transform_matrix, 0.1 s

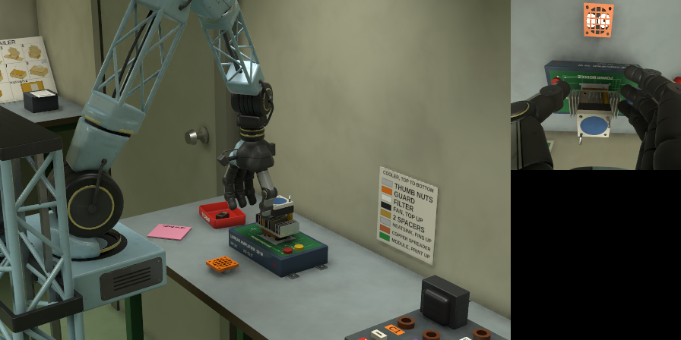R 569 107 156, 1 0 -100, 6 100 0, 75, tips 0 -50 176, 30 48 178, 0 48 178, -30 48 178. Camera -611 -1433 896, 58 75 -32, 79 -61 0
matrix: -0.998 0.059 0.010 0.569 0.059 0.998 0.002 0.107 -0.010 0.002 -1.000 0.156; gripper: 0.075; thumb: 0.000 -0.050 0.176; index: 0.030 0.048 0.178; middle: 0.000 0.048 0.178; ring: -0.030 0.048 0.178

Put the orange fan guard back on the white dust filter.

matrix: -0.998 0.057 0.007 0.521 0.057 0.998 0.002 0.110 -0.007 0.002 -1.000 0.126; gripper: 0.076; thumb: 0.000 -0.051 0.176; index: 0.030 0.049 0.178; middle: 0.000 0.049 0.178
